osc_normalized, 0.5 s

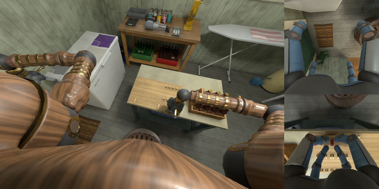R 420 -194 60, 0 0 -100, 76 65 0, 31, tips 0 -25 179, 25 0 179, 0 26 179, -28 0 179. L 334 811 236, -1 0 -100, 61 -80 0, 195, tips 0 110 179, 110 0 179, 0 -110 179, -110 0 179. Base. Camera 99 13 883, 45 9 -89, 19 -98 0

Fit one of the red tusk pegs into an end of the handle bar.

[0.000, 0.000, 0.000, 0.000, 0.000, 0.000, 0.87, 0.000, 0.048, 0.001, -0.047, 0.001, 0.003, 0.000, -0.046, 0.003, 0.043, 0.000, 0.001, 0.000, 0.000, 0.000, 0.000, 0.000, 0.000, -1.00, 0.000, 0.000, 0.000, 0.000, 0.000, 0.000, 0.000, 0.000, 0.000, 0.000, 0.000, 0.000, 0.000, 0.000, 0.000]
